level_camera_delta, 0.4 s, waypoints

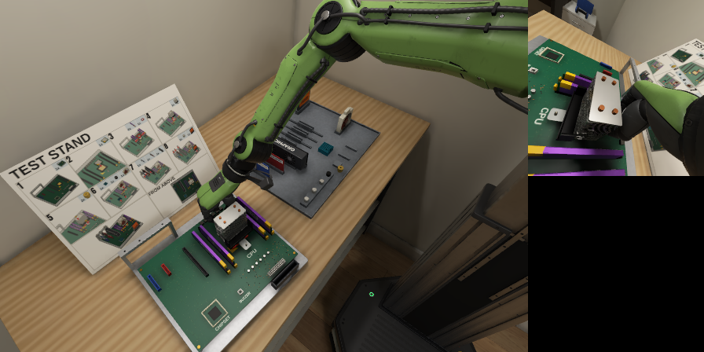R -119 673 409, -1 100 -1, -91 -2 -41, 9, tips 16 29 125, 16 62 126, 7 45 70, -10 42 62. Base. Camera 730, 0 78 63, 100 0 0

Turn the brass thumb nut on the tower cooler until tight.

R500500500500500500494t485505500i513496500m500500499r500500500 B500500500
